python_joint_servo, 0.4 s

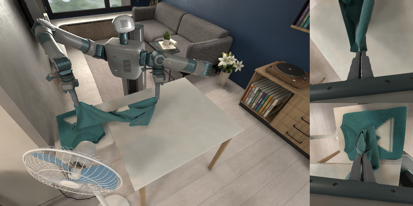R joints 133 21 -126 94 -53 68 -65, 629 -98 262, 11 6 -99, -86 -50 -13, 5. L joints 115 68 -82 127 108 -107 -7, 444 369 271, 14 5 -99, -92 -36 -15, 3. Torso joints 547. Base. Camera 1210 514 968, -70 -15 -70, -23 97 3
right.servo_j([2.325, 0.364, -2.192, 1.632, -0.929, 1.187, -1.136])
right.gripper.move(0.005)
left.servo_j([2.012, 1.187, -1.434, 2.217, 1.891, -1.874, -0.126])
left.gripper.move(0.003)
torso.move(0.547)
base.move(0.000, 0.000, 0.000)

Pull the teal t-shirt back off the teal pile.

right.servo_j([2.355, 0.425, -2.196, 1.684, -0.982, 1.174, -0.917])
right.gripper.move(0.000)
left.servo_j([2.000, 1.286, -1.421, 2.172, 1.826, -1.896, -0.333])
left.gripper.move(0.002)
base.move(0.000, 0.000, 0.001)
